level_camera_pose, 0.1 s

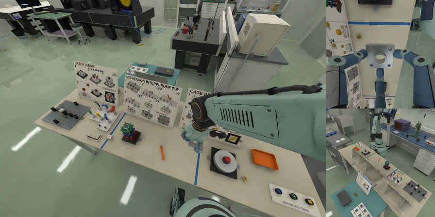R 140 497 203, 4 100 0, -74 3 -67, 51, tips 0 -39 146, 33 18 146, -21 11 145. Base. Camera 699, 0 78 63, 100 0 0
R535624301504600500426503433051t500500500i500500500m500500500 B500500500

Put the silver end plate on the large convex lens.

R535624301504600500426503433036t500511497i489488496m503497499 B500517501
